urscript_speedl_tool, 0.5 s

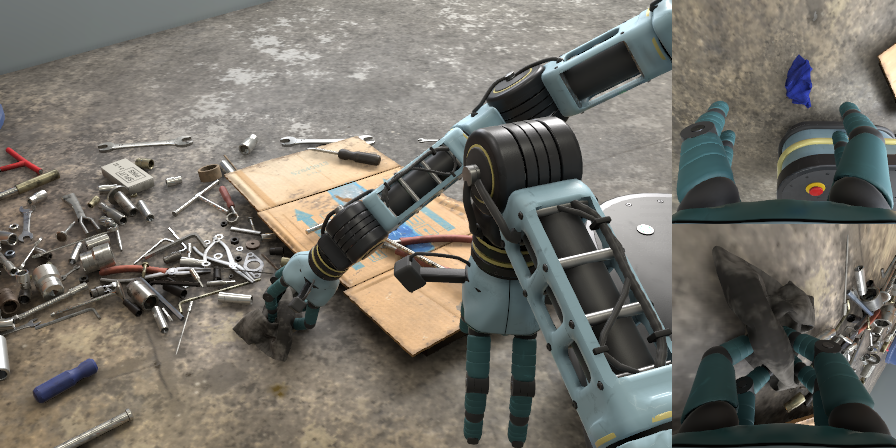R -106 790 871, -56 81 17, -76 -59 27, 1, tips 19 -18 129, 19 -1 130, -19 7 133, -19 -8 133. L 132 507 470, 0 100 0, 11 0 99, 112, tips 19 66 131, 19 -66 131, -19 -66 131, -19 66 131. Camera 813, -1 58 81, 100 2 0

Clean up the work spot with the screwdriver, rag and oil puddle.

speedl(in_tool([-0.007, -0.002, -0.001, 0.00, 0.00, 0.00]), a=5) # right
rq_move(255) # right
set_thumb([0.000, 0.000, 0.000]) # right
set_index([0.000, 0.000, 0.000]) # right
set_middle([0.000, 0.000, 0.000]) # right
set_ring([0.000, 0.000, 0.000]) # right
speedl(in_tool([0.000, 0.000, 0.000, 0.00, 0.00, 0.00]), a=5) # left
rq_move(0) # left
set_thumb([0.000, 0.000, 0.000]) # left
set_index([0.000, 0.000, 0.000]) # left
set_middle([0.000, 0.000, 0.000]) # left
set_ring([0.000, 0.000, 0.000]) # left
